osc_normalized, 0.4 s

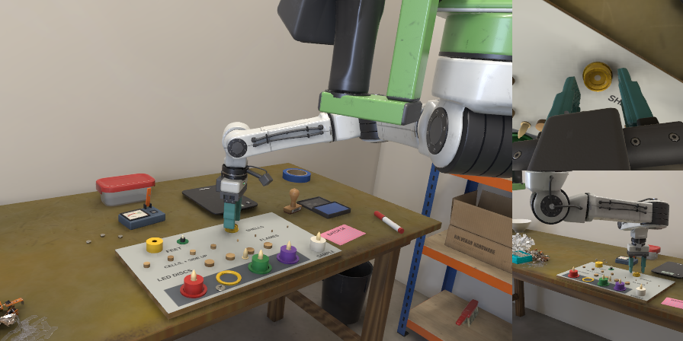R 881 -156 786, 0 0 -100, 42 -91 0, 47. Camera 247 626 1234, 56 -77 -29, -79 -60 7

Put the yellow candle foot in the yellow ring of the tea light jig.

[-0.003, 0.002, -0.082, 0.000, 0.000, 0.000, 0.37]
